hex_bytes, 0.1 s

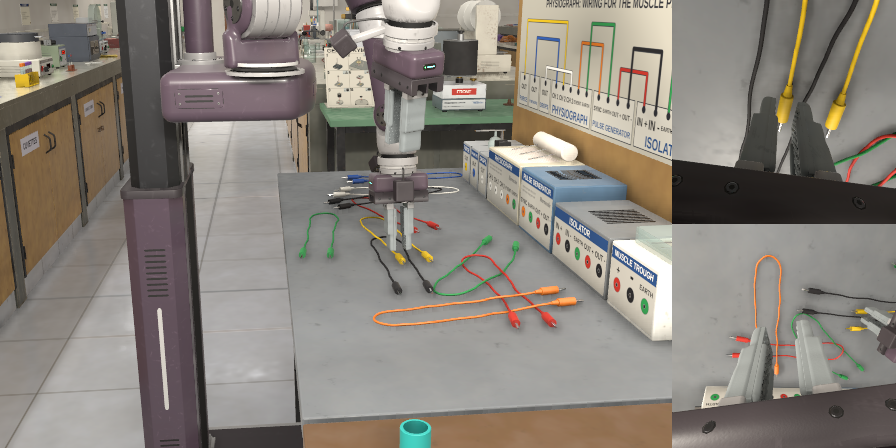R 87 169 1003, -3 98 19, -48 -18 86, 24. L 107 402 1283, 2 99 -10, 98 0 18, 17. Base. Camera 1217, 0 28 96, 100 1 0

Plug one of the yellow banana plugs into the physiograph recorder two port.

800800800800800800BEE806804843800800800D27800800800
